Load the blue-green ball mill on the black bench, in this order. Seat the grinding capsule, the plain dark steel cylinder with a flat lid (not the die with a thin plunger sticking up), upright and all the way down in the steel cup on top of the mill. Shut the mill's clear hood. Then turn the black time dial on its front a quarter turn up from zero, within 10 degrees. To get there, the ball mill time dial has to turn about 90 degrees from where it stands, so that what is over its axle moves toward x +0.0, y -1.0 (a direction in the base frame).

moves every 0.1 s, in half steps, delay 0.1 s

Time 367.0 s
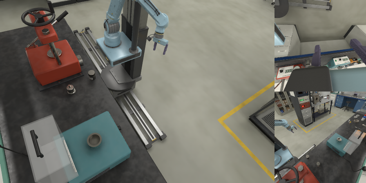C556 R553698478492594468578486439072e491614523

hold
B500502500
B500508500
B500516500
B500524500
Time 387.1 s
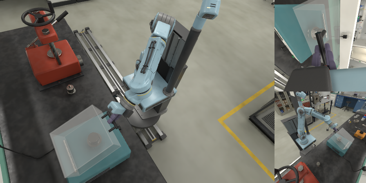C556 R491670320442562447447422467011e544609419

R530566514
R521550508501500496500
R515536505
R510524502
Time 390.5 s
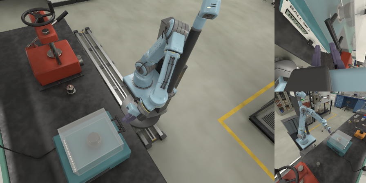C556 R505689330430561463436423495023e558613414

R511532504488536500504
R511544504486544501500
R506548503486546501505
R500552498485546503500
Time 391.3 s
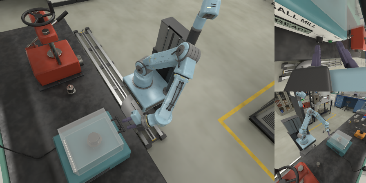C556 R506708329416554499452426547042e576635387

R493542495491530504500
R496524497493518503500
hold
hold
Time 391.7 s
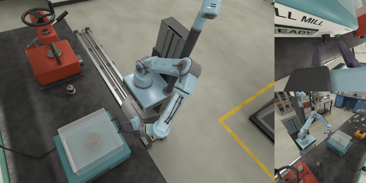C556 R505716328415552512465428559044e577642380

hold
hold
R483510503500500500497
R466520508500500500495
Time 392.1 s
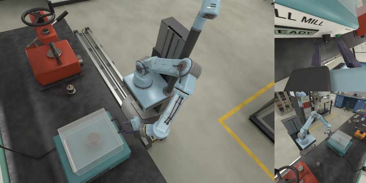C556 R504717328415552512464428559043e577642380

R460524509
R464520508500500500489
R476508508
R488496508
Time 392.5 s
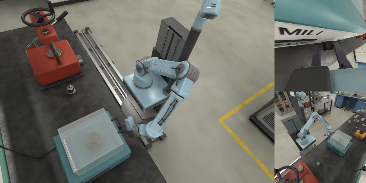C556 R496720330415552513465428559028e574643377

R497496504
hold
hold
R500498500500500500489
hold
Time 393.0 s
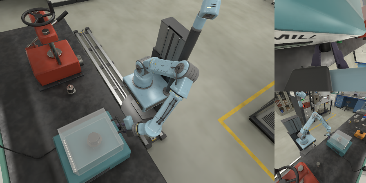C556 R496720330415552512464428559027e574643377

hold
hold
hold
hold
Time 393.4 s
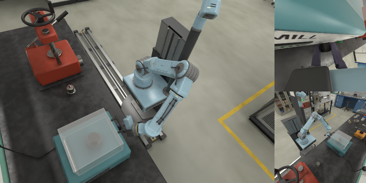C556 R496720330415552512464428559025e574643377

hold
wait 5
R500496500489500494500
R500496498478500488500
R500496498472500485500
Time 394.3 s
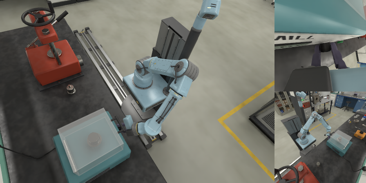C556 R496720330418557507460435564025e572639379

R500496498470502484500
R500496498469502482500
R500496498469502482500
R500496498469502482500
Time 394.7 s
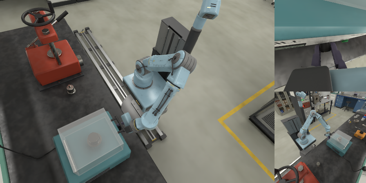C556 R496719329427568493452457577025e568632385

R500496498469502482500
R500496498467502482500
R500496498467502482500
R500496500469502482500
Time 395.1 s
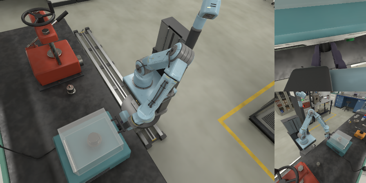C556 R496718329438574475448485584025e564627391

R500496500469502482500
R500496500469502482500
R500496500469502480500
R500498500469502480500
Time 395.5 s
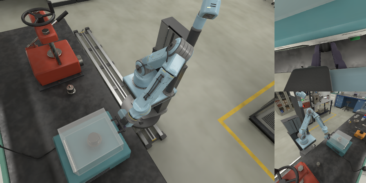C556 R497717329449574457448513584025e563624394

R500498500469502482500
R500498500469502482500
R500498500469502480500
R500498500469500480500e486498497
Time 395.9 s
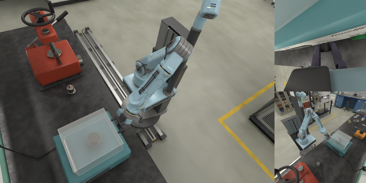C556 R497716328459568439452540578025e562623395

R500498500471500480500
R500498500475500483500
R500500500478500486500
R500500500487500492500
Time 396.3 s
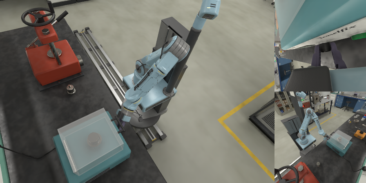C556 R497716329467560427457559569025e558623394

hold
R502502500500500498500
hold
hold
R500500498500500500510
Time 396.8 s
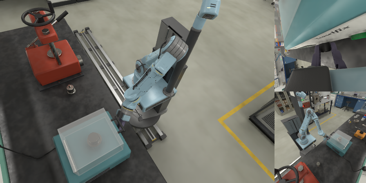C556 R497715329468558425459563566025e556622394

R500496498500500500513
R500496498
hold
hold
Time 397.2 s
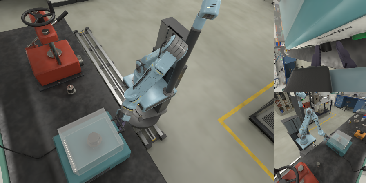C556 R497715328469558425459563566038e556622394

R502500500500500500505
R516504501
R532504504500498498511
R544484516505494493500e499472549
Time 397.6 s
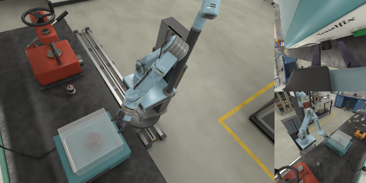C556 R500715329469558425459563566050e558622396

R545462531510490488516e471446590
R542450538513490484500e445440612
R536448535513490484511e424446618
R529452532511490486500e418460607
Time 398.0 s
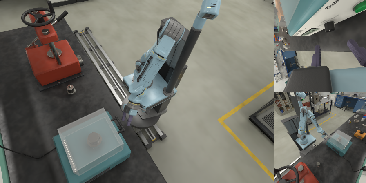C556 R509706336481567428461562568072e548610418

R522462526510492490500
R512476514507496495500
R505490505502498498500
R502498500
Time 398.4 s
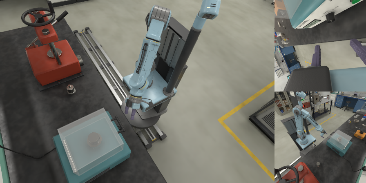C556 R512700339487571431461560570072e538607430

hold
hold
hold
hold
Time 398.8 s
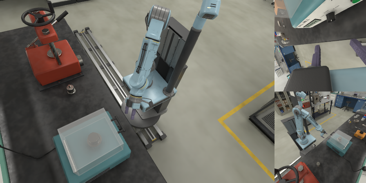C556 R512700339487571431461560570072e538607430

hold
hold
hold
hold
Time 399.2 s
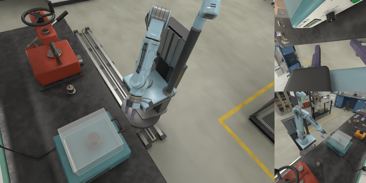C556 R512700339487571431461560570072e538607430

done
